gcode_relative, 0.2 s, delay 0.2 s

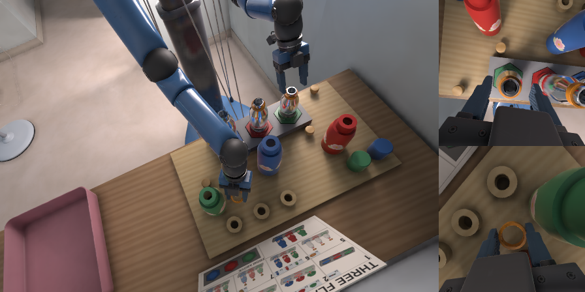R 631 -123 63, 23 -16 -96, -58 -81 0, 44. L 424 193 211, 39 -3 -92, -7 -100 0, 62. Base. Camera 824 -145 829, -45 5 -89, 40 90 -15

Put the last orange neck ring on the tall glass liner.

T1 G91 G1 X0.3 Y0.3 Z9.3 A0.0 B0.0 C0.0 S40.7
T2 G91 G1 X0.0 Y-0.1 Z9.0
